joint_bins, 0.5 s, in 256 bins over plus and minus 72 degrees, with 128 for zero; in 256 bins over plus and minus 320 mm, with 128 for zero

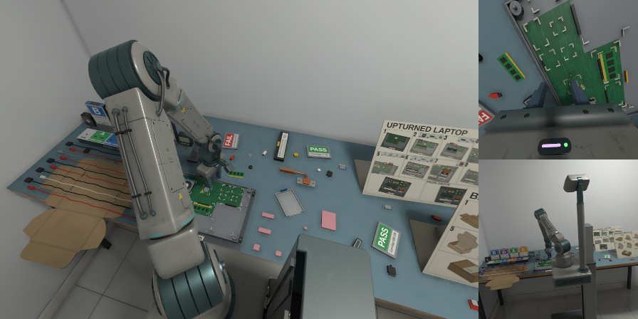R joints 50 41 -28 122 43 27 -93, 181 -398 53, 0 0 -100, 31 95 0, 48. Torso joints 562. Base. Head -74 49. Camera -56 75 771, 18 -64 -75, -96 -27 0

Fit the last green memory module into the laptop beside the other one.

127 140 110 115 144 144 178 191 128 128 128 128 128 128
